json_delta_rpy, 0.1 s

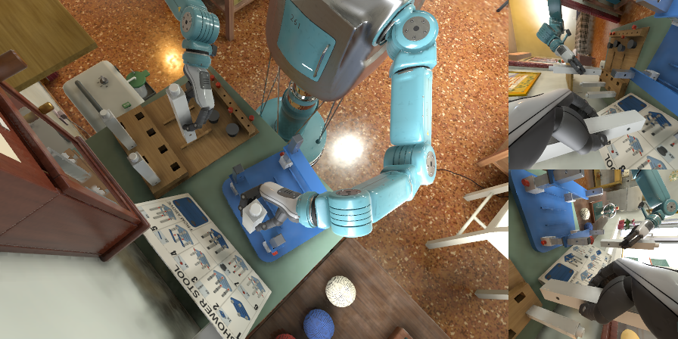R 572 -2 1060, 68 -10 -73, 13 99 -1, 25, tips 16 26 124, 22 67 125, 4 67 126. L 615 307 1102, 63 -4 -77, 8 100 2, 25, tips 15 -26 124, 21 -66 125, 4 -66 125. Base. Camera 713 352 1732, -26 -19 -95, -75 66 7

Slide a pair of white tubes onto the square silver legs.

{"right": {"position": {"x": -6.1, "y": 20.3, "z": 8.3}, "rotation": {"roll": 0.2, "pitch": 0.0, "yaw": -0.7}, "grip": 0.11}, "left": {"position": {"x": -5.1, "y": 10.5, "z": 3.6}, "rotation": {"roll": 0.0, "pitch": -0.2, "yaw": -1.3}, "grip": 0.11}}
